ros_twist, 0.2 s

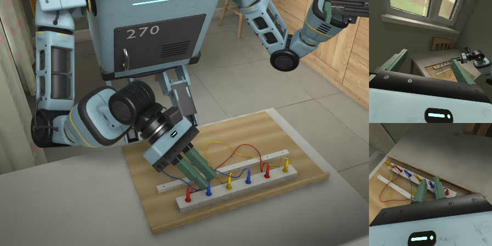R 591 -63 824, 63 50 -60, 62 -79 0, 19. L 437 369 1022, 81 -59 -7, -59 -81 2, 110. Camera 1063 -271 1354, -75 26 -61, 35 94 -2

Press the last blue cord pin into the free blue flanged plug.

right_twist: {linear: {x: -0.066, y: -0.052, z: 0.126}, angular: {x: 0.00, y: 0.00, z: 0.00}}
right_gripper: {position: 0.054}
left_twist: {linear: {x: 0.000, y: 0.000, z: 0.000}, angular: {x: 0.00, y: 0.00, z: 0.00}}
left_gripper: {position: 0.110}
